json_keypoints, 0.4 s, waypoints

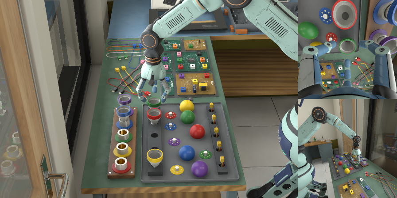R 516 -165 93, 0 0 -100, 82 -57 1, 66, tips 0 -41 146, 35 20 147, -35 21 147. Base. Camera 504 1289 1061, 2 -83 -56, -100 0 -3
{"arm": {"points": [515.6, -164.0, 212.8, 481.0, -140.0, 92.5, 551.2, -189.0, 93.0], "thumb": [0.0, -40.5, 146.5], "index": [35.5, 20.5, 146.8], "middle": [-35.5, 20.5, 146.8]}, "base": [0.0, 0.0, 0.000]}

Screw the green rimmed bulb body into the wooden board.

{"arm": {"points": [515.8, -164.3, 192.3, 487.7, -144.8, 72.2, 544.7, -184.6, 72.5], "thumb": [0.0, -32.5, 146.5], "index": [27.8, 15.7, 146.9], "middle": [-28.1, 15.8, 146.8]}}
